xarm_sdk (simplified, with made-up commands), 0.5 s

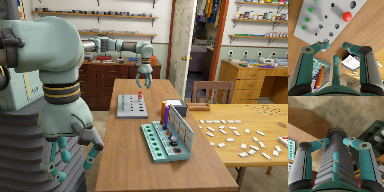R 391 -321 303, 1 0 -100, -95 -32 -1, 43, tips 0 -29 147, 26 15 147, -25 15 146. L 395 604 169, 0 -1 -100, 12 99 -1, 40, tips 0 28 147, 24 -14 146, -24 -14 146. Base. Camera 579 -617 592, -14 92 -37, 98 17 4
right.set_servo_cartesian([390.6, -320.8, 302.9, -179.6, 0.1, -71.3])
right.set_gripper_position(256)
right.move_thumb(0.0, -29.5, 146.5)
right.move_index(25.7, 15.0, 146.8)
right.move_middle(-24.9, 14.7, 146.1)
left.set_servo_cartesian([395.0, 604.1, 169.1, -179.6, 0.3, 173.3])
left.set_gripper_position(239)
left.move_thumb(0.0, 28.2, 146.7)
left.move_index(24.2, -13.8, 146.4)
left.move_middle(-24.3, -13.9, 146.3)
base.move(0.0, 0.0, 0.0)

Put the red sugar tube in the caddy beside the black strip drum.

right.set_servo_cartesian([390.9, -320.5, 302.8, -179.6, 0.1, -71.3])
right.set_gripper_position(257)
right.move_thumb(0.0, -29.2, 146.5)
right.move_index(25.9, 15.2, 146.9)
right.move_middle(-25.0, 14.9, 146.1)
left.set_servo_cartesian([357.1, 676.8, 119.5, -179.9, 0.2, 172.4])
left.set_gripper_position(238)
left.move_thumb(0.0, 28.3, 146.7)
left.move_index(23.8, -13.5, 146.3)
left.move_middle(-24.4, -13.8, 146.3)
base.move(0.0, -0.1, 0.0)
